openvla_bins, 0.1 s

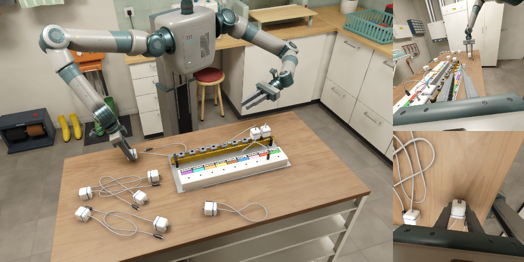R -316 111 1364, 30 70 64, -27 -58 77, 39. L 244 -128 1404, -82 53 -21, -51 -51 70, 26. Base. Camera 949, -5 -79 -62

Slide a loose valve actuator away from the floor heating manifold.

117 129 128 128 124 127 58 128 128 128 128 128 128 53 128 128 128
